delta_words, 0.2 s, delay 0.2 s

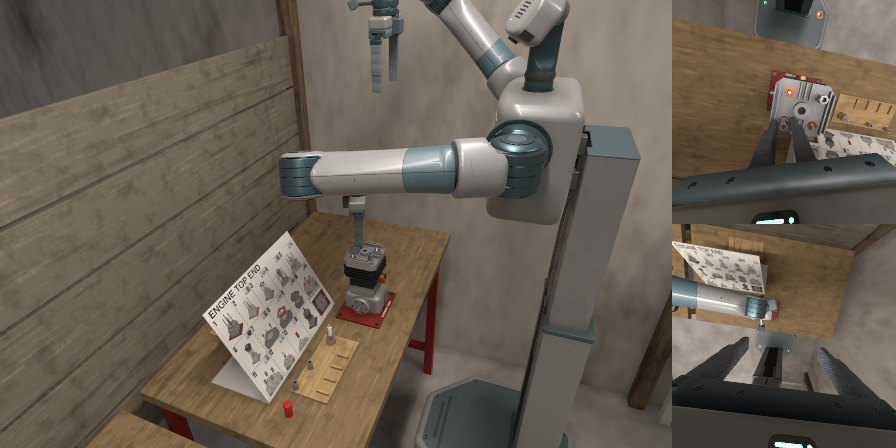R 120 272 1228, 0 100 0, 41 0 91, 128. L 28 736 1155, 0 100 0, -9 0 -100, 23. Base. Camera 977, -3 50 86, 100 6 0

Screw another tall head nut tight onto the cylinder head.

R right 0 L right 0 ccw 62 B500500500
